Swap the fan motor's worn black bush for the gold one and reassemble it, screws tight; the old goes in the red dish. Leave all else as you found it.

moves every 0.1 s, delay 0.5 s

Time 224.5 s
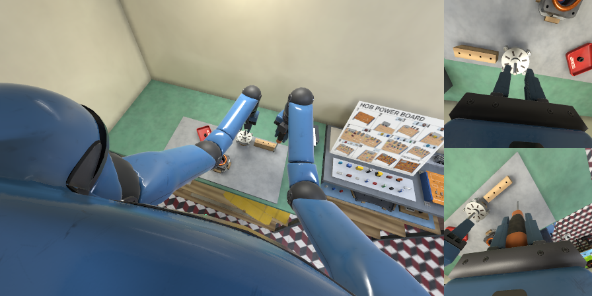C561 R565671361500600500571500430030e558629283 L529691387499600500406500533030e487631318 E525560

L500500500
L500505500500500500496
L500512500
L500518500
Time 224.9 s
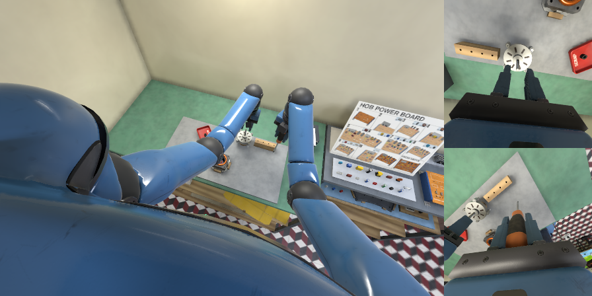C561 R565671361500600500571500430030e558629283 L530691388500600500406500533030e488629321 E525560

L500520500
L500520500
L500518500
L500515499
L500512499
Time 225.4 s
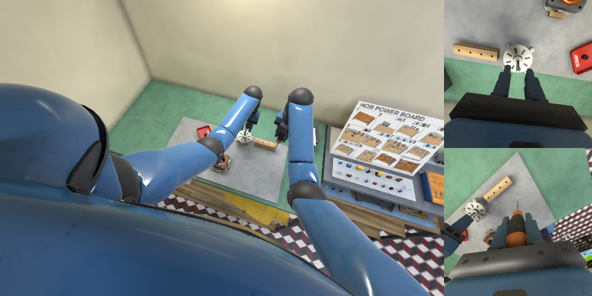C561 R565671361500600500571500430030e558629283 L530692388500600500406500533030e488629321 E525560

L500507500
L500502500
hold
L500500499500500500474
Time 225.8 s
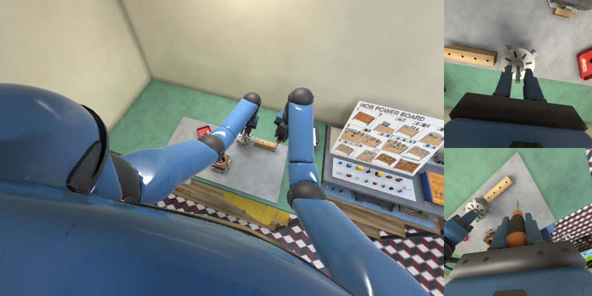C561 R565671361500600500571500430030e558629283 L531702389500600500406500533026e489627322 E525560

hold
L500499500
hold
hold
hold
